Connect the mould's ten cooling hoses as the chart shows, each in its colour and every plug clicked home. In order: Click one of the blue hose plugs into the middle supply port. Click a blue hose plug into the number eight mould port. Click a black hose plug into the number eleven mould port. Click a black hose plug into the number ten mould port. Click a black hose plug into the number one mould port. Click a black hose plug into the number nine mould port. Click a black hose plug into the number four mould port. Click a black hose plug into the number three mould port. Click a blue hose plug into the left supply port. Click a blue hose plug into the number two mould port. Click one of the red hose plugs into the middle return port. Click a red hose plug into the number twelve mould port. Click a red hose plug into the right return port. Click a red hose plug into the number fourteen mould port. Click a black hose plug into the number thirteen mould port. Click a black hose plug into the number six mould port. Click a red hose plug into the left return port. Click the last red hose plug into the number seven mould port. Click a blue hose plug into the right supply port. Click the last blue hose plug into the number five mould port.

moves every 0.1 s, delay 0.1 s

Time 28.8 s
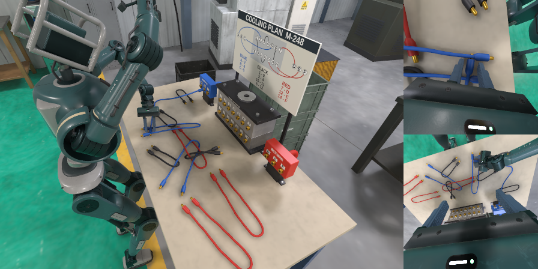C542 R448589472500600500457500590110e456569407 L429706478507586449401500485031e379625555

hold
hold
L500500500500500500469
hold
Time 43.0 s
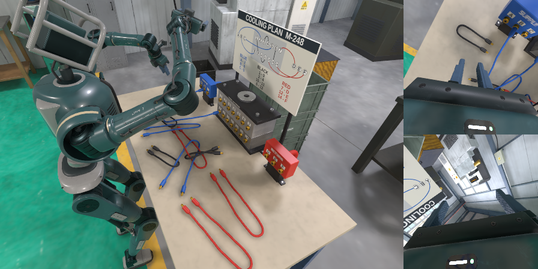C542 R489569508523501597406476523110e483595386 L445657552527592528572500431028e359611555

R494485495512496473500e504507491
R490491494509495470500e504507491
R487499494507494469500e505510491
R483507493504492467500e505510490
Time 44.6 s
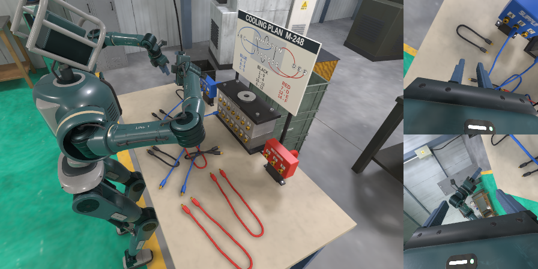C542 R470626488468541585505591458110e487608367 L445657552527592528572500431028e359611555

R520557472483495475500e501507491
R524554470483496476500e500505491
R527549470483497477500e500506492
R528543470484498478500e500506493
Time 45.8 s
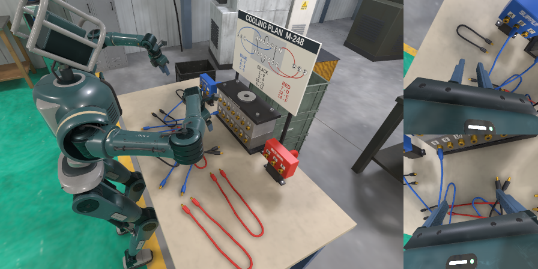C542 R501670454521589539560520422110e487614358 L445657552527592528572500431028e359611555

R516507484493501491500
R513505487494501493500
R511504489495501494500
R508501492497500495500
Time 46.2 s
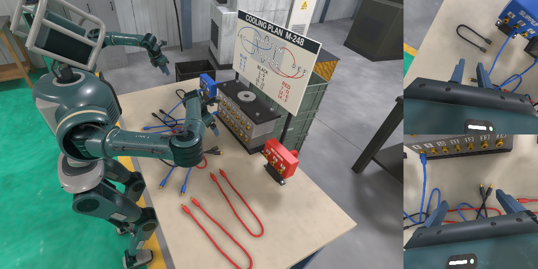C542 R507673447533590530560505420110e487615357 L445657552527592528572500431028e359611555

R505501495498500497500
R502501497
R501501499499500499500
R500500500
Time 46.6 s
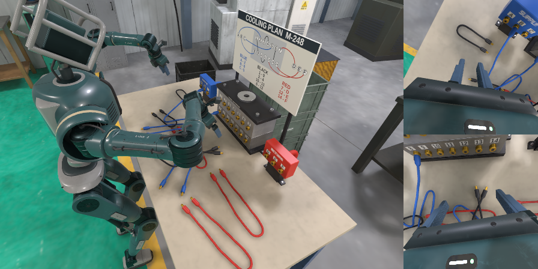C542 R509673445537589528560500420110e487615356 L445657552527592528572500431028e359611555

R500500500500500500500
R500500500
R500502500500500500489
R500507500
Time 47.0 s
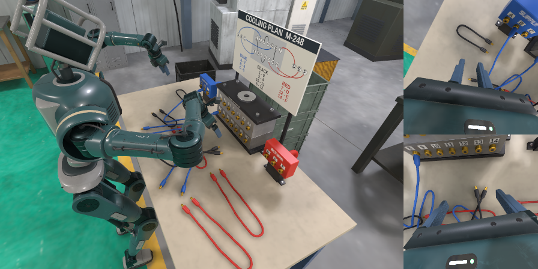C542 R509673445537589527560500420110e487615356 L445657552527592528572500431028e359611555

R500514500500500500461
R500524500
R500531501501500500460
R500535500501500500460
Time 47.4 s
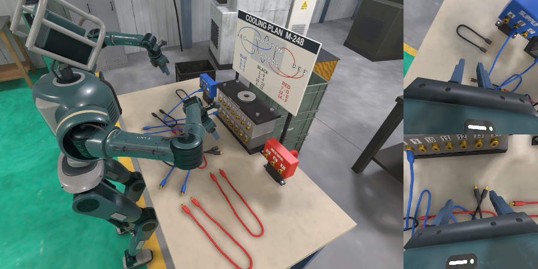C542 R509681445537589527560500420078e487618357 L445657552527592528572500431028e359611555

R500531500500500500460
R499522500500500500467
R499512500
R500505500
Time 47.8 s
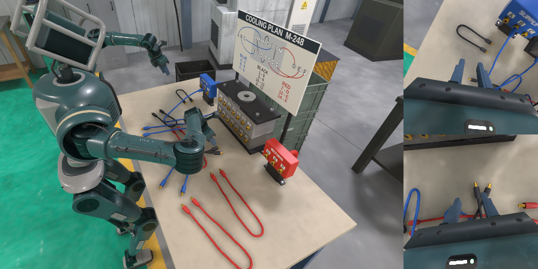C542 R509692445537589528560500420042e488624358 L445657552527592528572500431028e359611555

hold
R500500500
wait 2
R503502499
R506504497500501500500
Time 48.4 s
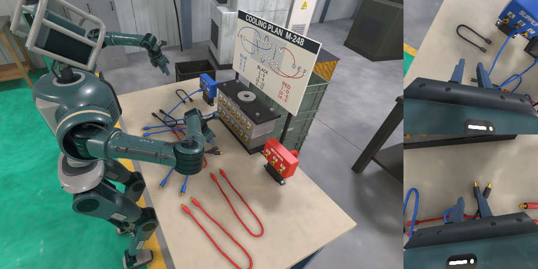C542 R509693445537589528560500420031e488625358 L445657552527592528572500431028e359611555

R510509495
R512512496
R512514498
R509514501
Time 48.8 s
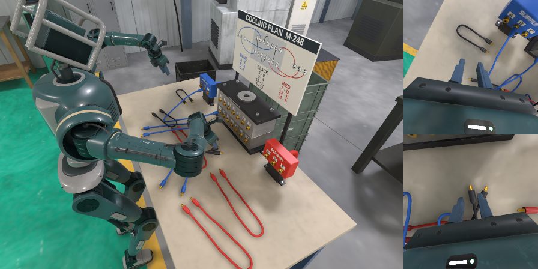C542 R513697444537589528559500419031e487627357 L445657552527592528572500431028e359611555

R506510502
R503507502
hold
hold
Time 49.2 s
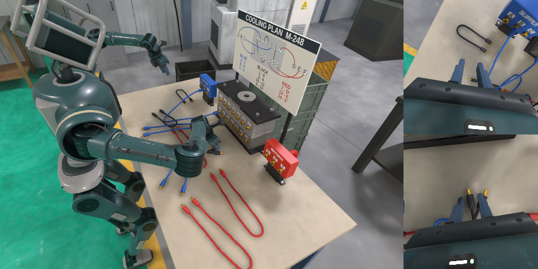C542 R516701444537589528559500419031e488629359 L445657552527592528572500431028e359611555

hold
R500500500500500500469
hold
hold
hold
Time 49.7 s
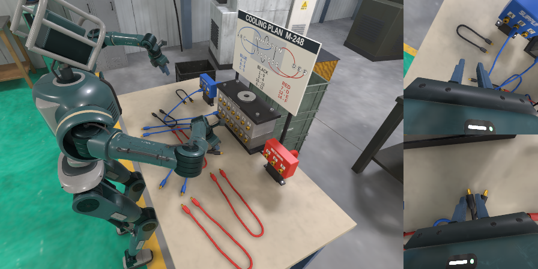C542 R516701444537589528559500419017e488629359 L445657552527592528572500431028e359611555

hold
hold
hold
hold
hold
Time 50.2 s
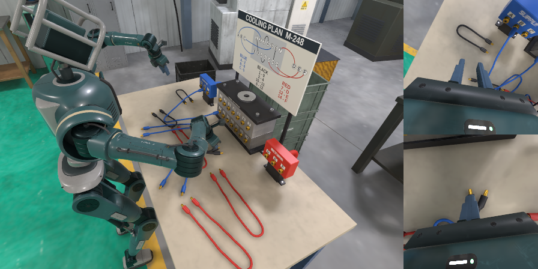C542 R516701444537589528559500420000e488629359 L445657552527592528572500431028e359611555

R500500499500500500514
R500499499500500500516
R499497499
R498496499500500500519
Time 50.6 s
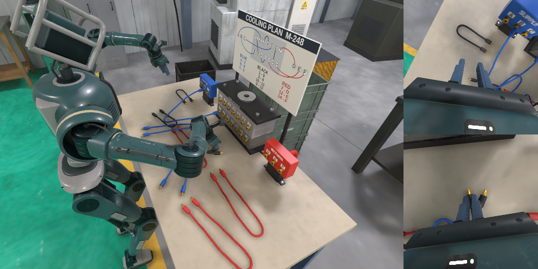C542 R516701444537589528559500419012e488629359 L445657552527592528572500431028e359611555

R498495499
R498496499500500500506
R499497499
R499498500
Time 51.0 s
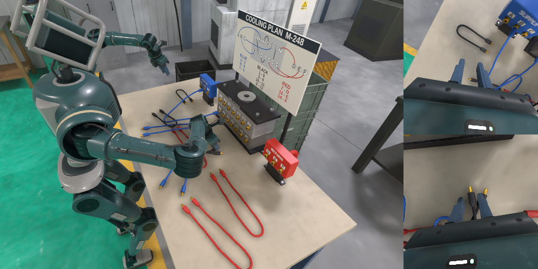C542 R515699443537589527559500419031e487628358 L445657552527592528572500431028e359611555

R500498500
R500499500
hold
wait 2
R499502499501501499497
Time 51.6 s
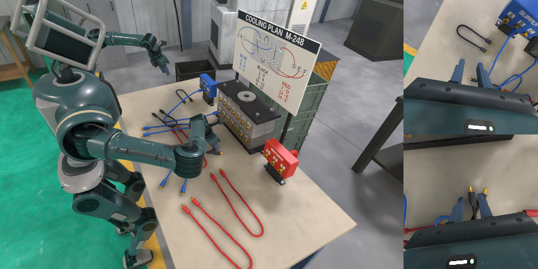C542 R515699443537589528559500419031e487628357 L445657552527592528572500431028e359611555

R499504499502502497494
R500509500503502497500
R502512502502502497500
R504511502
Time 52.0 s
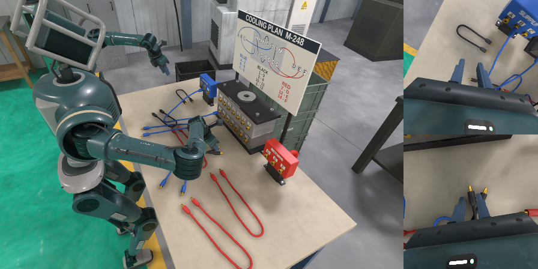C542 R515701443541586529557501418025e487631357 L445657552527592528572500431028e359611555

R504508502
R503509500500500500475
hold
hold
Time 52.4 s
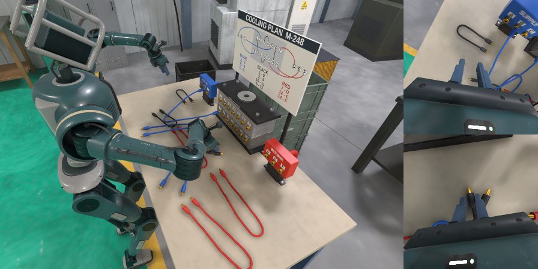C542 R516704444542586529557500418017e487632358 L445657552527592528572500431028e359611555

hold
hold
hold
R500498500e501495501
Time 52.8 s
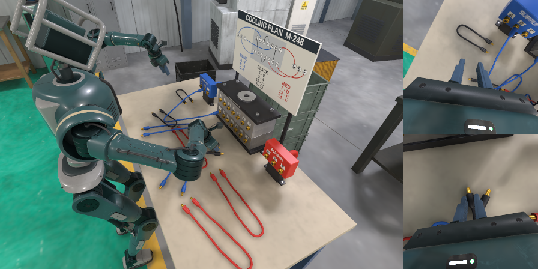C542 R516704444542586529557500418017e487632358 L445657552527592528572500431028e359611555

R500495500
R500489501
R499483500501501500500
R498475501
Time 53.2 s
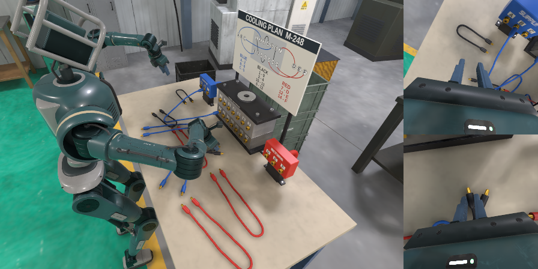C542 R516702444542586529557500418017e487630358 L445657552527592528572500431028e359611555

R496469501502501499500
R494462501502502498500
R494457501503502498500e499481494 Le500501500
R492453503504502498500e498478494
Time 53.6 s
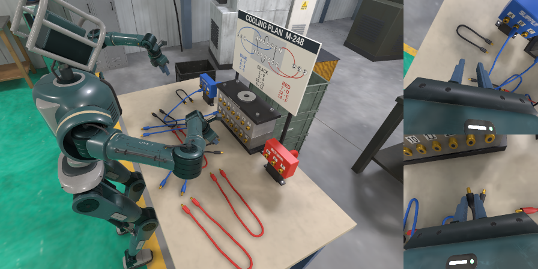C542 R514687444545584531555502416016e487623354 L445657552527592528572500431028e359611555

R491451504504503497500e498480495 L500500500499500500500
R489451505505503497500e498483498 L502499497497500501500
R488453506506504497500e498482500 L505497492494501502503
R487457510507505495500e499482506 L511495483489503503500
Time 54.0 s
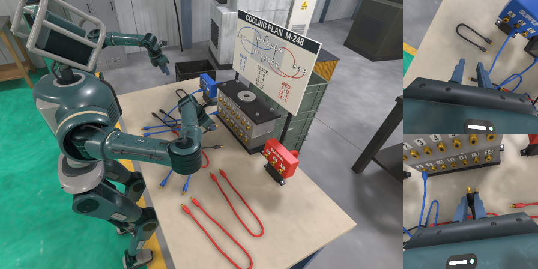C542 R510669446549580535552505415016e486617353 L445657551526593526572499431028e360611555

R485463515509506494500 L517494474484504504500
R483470520510507494500 L523491466481505506500
R481476524512508493500 L527489459478506506500e537488495
R478481528513510492500 L529489456477508506500
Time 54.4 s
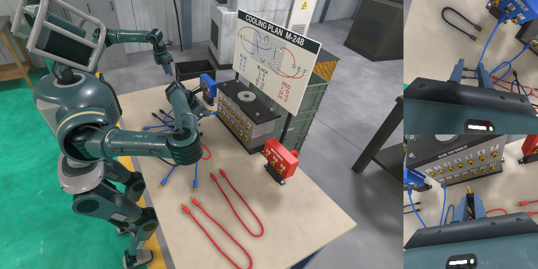C542 R503651453560569540544513411016e487610360 L454653539520598500568486428031e373607554

R475484531514511492500 L528489457478508505500
R474486532514511492500 L525493460481507504500
R475485531514512492500 L522495464484506503500
R475482528514512493500e492490554 L518499468489505501500
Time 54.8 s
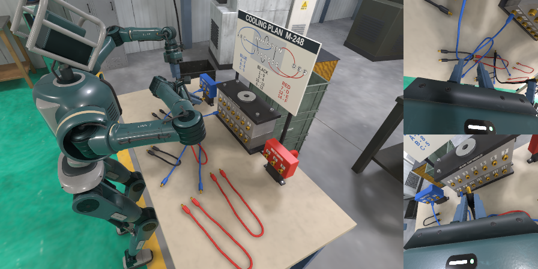C542 R492644466574553541532527409016e488610382 L466649521512594469561468428031e388607550

R477480524513511494500e485477549 L514504473493503500500
R481478520510510494500e481469541 L511507477
R484478516508508495500e479467533 L509507481499501500500
R488482511507506497500e481471522 L506506487
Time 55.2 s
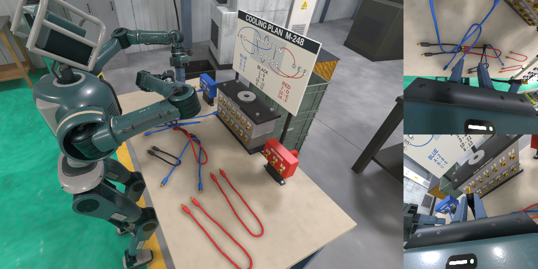C542 R483636476585538536521539410016e481598400 L472650510510591460559462428031e395608547

R492485508506505498500e483476515 L503504492
R495490506504504499500e487483510 L501502496
R497494503e491489506
R499497501501501500500e496494502
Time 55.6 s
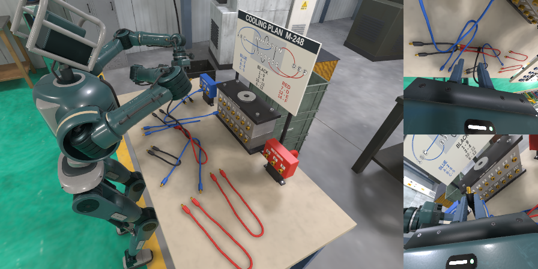C542 R480630479588533533516545412016e475590405 L473652507509591460558462428031e396608547

hold
L500500500
hold
hold
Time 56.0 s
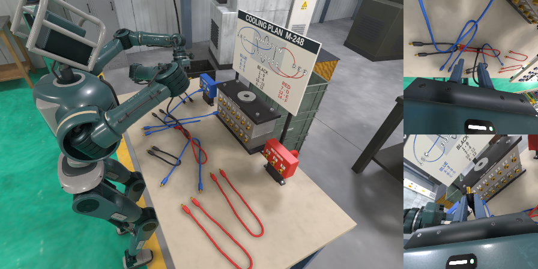C542 R480630480589533533515546412016e475590405 L473652507510591460558462428031e396608547

hold
hold
hold
hold
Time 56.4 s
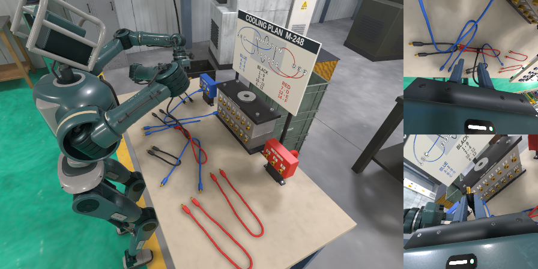C542 R480630480588533533515546412016e475590405 L473652507510591460558462428031e396608547

hold
R498497499 L499497499
R497494498 L497493498
R494488496 L494488496
R492482494 L492483494
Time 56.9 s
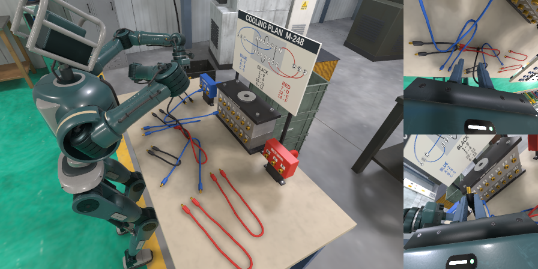C542 R479629479588533533515546412016e475589405 L473651507510591460558462428031e396608547

R491477492e490478492 L490478493
R490474491e485471490 L489475492
R488473491e482469488 L488474491
R488474491e484474488 L488474491
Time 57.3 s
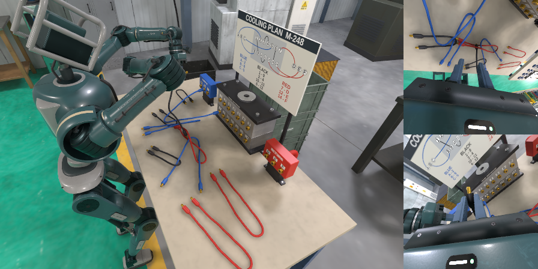C542 R475618476589533533516546412016e469578400 L468640503510591460558462428031e393603547

R489476492e488481490 L489476492
R492481493e489485491 L491481494500499500500
R495487495e488486492 L494487495
R497492497e490489494 L496492497
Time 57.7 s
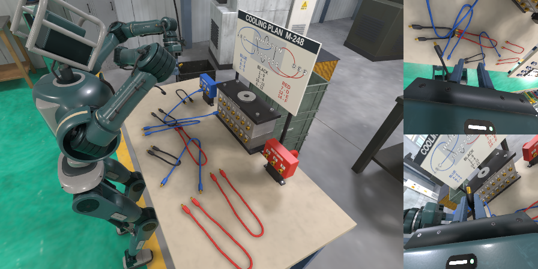C542 R471610473588533533515546413016e465572397 L464632500510591460558462428031e391600547

R498496499
R500498500 L500499499
hold
hold
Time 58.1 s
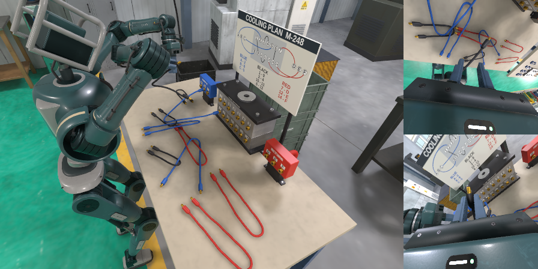C542 R470607472588533533515546412016e462569395 L463629499510591460559462428031e391599547

L500500500
hold
hold
hold
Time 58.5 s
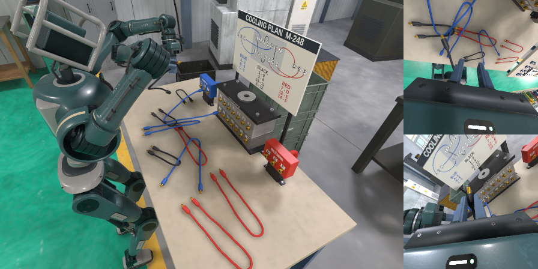C542 R470607472588533533516546413016e463569395 L463629499510591460559462428031e391599547

hold
hold
hold
hold
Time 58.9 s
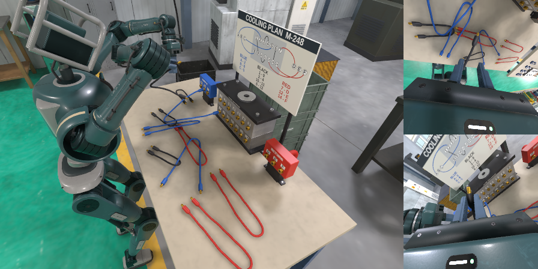C542 R470607472588533533515546413016e463569395 L463629499510591460559462428031e391599547

hold
hold
hold
hold
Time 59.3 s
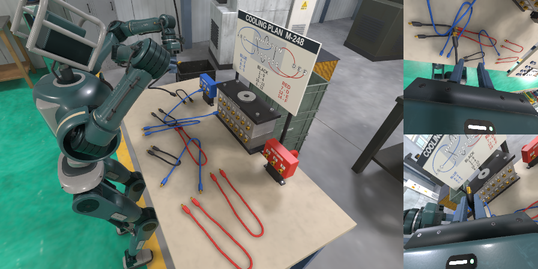C542 R470607472588533533515546413016e463569395 L463629499510591460559462428031e391599547

hold
hold
hold
hold
